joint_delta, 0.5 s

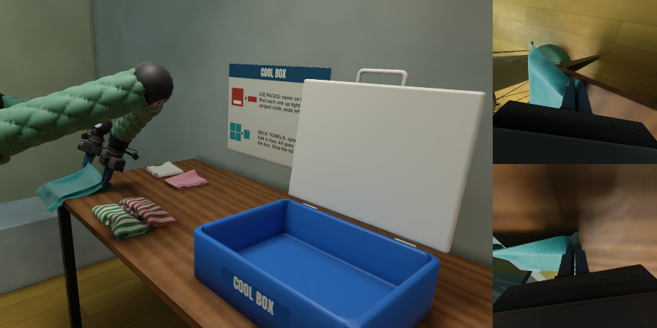R joints 114 29 -124 112 -54 56 63, 641 -3 40, -27 24 -93, -6 -97 -23, 4. L joints 95 47 -101 106 111 -98 -39, 675 222 41, -43 6 -90, 89 -13 -44, 4. Torso joints 530. Camera -76 -1317 525, 74 61 -27, 64 -77 3

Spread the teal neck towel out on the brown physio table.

R475494512427512537450502 L487458510416491485461503
